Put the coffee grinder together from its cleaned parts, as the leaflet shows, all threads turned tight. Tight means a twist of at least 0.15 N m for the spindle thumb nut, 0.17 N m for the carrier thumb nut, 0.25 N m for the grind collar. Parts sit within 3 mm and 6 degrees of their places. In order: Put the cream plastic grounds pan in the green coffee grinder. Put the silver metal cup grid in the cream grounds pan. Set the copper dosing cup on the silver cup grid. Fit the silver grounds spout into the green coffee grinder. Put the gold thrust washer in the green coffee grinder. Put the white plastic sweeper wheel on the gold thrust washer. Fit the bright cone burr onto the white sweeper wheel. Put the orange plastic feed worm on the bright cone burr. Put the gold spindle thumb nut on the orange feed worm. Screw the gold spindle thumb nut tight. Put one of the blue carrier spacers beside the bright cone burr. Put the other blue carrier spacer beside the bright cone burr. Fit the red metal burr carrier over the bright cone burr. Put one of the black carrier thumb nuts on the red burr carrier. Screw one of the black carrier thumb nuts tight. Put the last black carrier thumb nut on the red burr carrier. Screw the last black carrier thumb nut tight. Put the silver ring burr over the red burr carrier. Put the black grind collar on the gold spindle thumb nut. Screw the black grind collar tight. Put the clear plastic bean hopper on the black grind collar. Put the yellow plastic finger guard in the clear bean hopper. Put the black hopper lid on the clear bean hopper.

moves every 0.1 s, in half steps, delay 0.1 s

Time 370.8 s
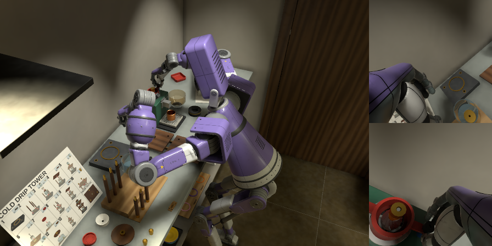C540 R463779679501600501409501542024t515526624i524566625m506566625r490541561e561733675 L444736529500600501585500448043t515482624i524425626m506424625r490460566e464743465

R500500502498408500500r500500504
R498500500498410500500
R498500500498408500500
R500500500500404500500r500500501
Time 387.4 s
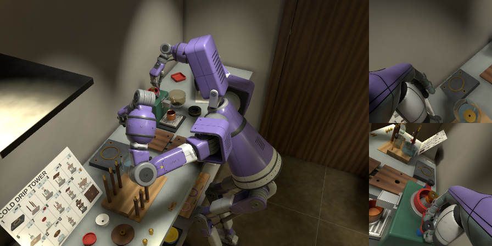C540 R463779679500600500431500427010t512534624i525561625m505557624r490540561e546736673 L444736529500600500585500448043t515482624i524425626m506424625r490460566e463743465

R502504500500532500500t508528489m501490495r500501497
R502504500500532500500t508526489i497487495
R502504498500532500500t507525490i497488496m500491496r500501498
R502504498500532500500t507524491m500492496r500501499
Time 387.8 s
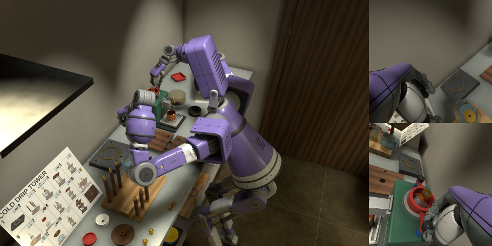C540 R463779680499600500415499448011t513533624i524561625m506557624r490541557e552736675 L444736529500600500585500448043t515482624i524425626m506424625r490460566e463743465

R502504498500532498500t506523491r500501499
R502504496500532498500t506523492i498488496r500501499
R502504496500526500500r500501499
Ri498487495
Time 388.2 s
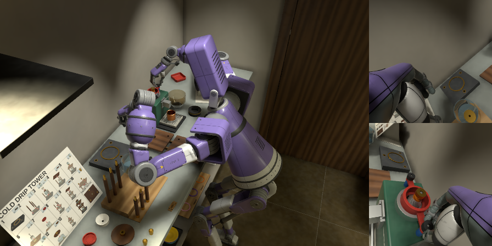C540 R463779680500600500406500466012t514533624i524561625m506558624r490542556e557736675 L444736529500600500585500448043t515482624i524425626m506424625r490460566e463743465

hold
hold
R500504496t503512496i498494498m500496498
R498504496t500501500i500501500m500500501
Rt500499500m500501500e496492500
